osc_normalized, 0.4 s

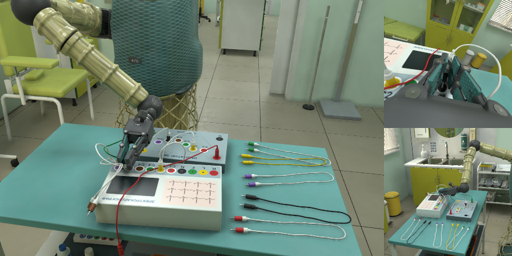R 771 209 115, 96 3 -27, 4 -100 0, 12. Camera 1505 591 664, -85 -22 -48, -26 97 2

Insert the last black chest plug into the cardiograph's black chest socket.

[-0.029, -0.001, 0.018, -0.008, 0.102, -0.004, 0.89]
